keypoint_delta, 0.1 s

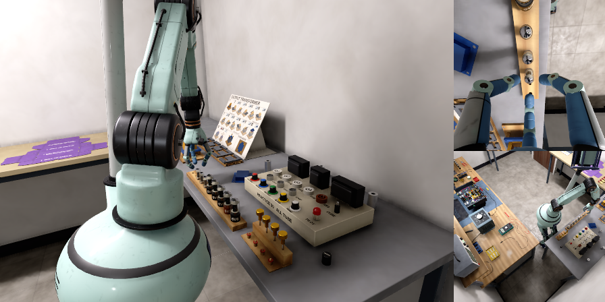R -140 404 1012, 1 100 0, -99 1 14, 37, tips 0 -26 146, 23 14 147, -23 13 147. Base. Camera 493, -2 33 94, 100 5 0

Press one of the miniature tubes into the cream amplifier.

R501500499495500502504500501t500500501i500500500m500500500 B500500500
